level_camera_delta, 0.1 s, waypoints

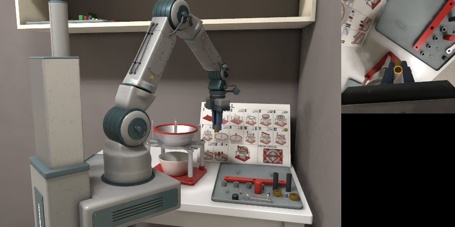R 189 288 1316, 0 100 0, 44 0 -90, 18. Base. Camera 495, 0 17 98, 100 0 0

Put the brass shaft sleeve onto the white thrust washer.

R451473496500497500483 B501500500
